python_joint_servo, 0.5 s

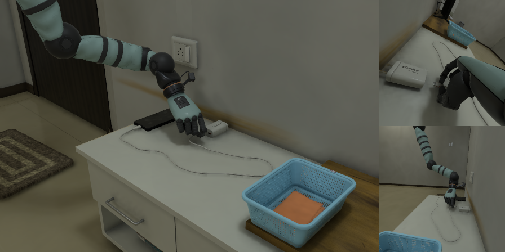R joints 15 14 64 68 -46 30, 365 -299 15, 11 -8 -99, -27 -96 5, 0, tips 15 36 108, 22 55 110, 5 45 63, -12 43 56, -28 40 51. Torso joints 9. Base. Camera -379 -1063 568, 62 66 -44, 72 -69 -2
arm.servo_j([0.256, 0.244, 1.111, 1.187, -0.808, 0.517])
arm.gripper.move(0.000)
arm.move_thumb(0.015, 0.036, 0.108)
arm.move_index(0.022, 0.055, 0.110)
arm.move_middle(0.005, 0.045, 0.063)
arm.move_ring(-0.012, 0.043, 0.056)
arm.move_little(-0.028, 0.040, 0.051)
torso.move(0.009)
base.move(0.000, 0.000, 0.000)

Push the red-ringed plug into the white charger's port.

arm.servo_j([0.255, 0.252, 1.094, 1.180, -0.806, 0.525])
arm.move_thumb(0.017, 0.045, 0.104)
arm.move_index(0.021, 0.043, 0.102)
arm.move_little(-0.027, 0.040, 0.051)
